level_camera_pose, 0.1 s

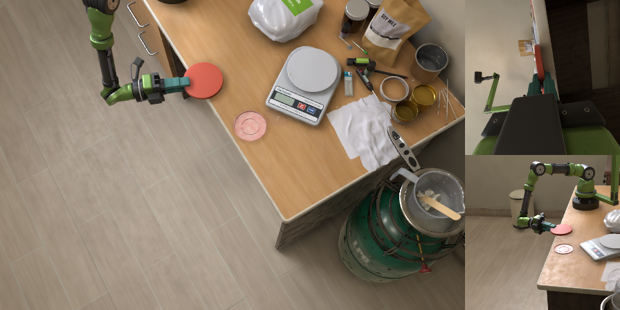R -178 1307 703, 99 0 14, 0 100 0, 11. Camera 1312, -3 94 34, 100 3 0
R456827426599500514500600500011

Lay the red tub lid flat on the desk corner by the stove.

R455827426599500514500600500008
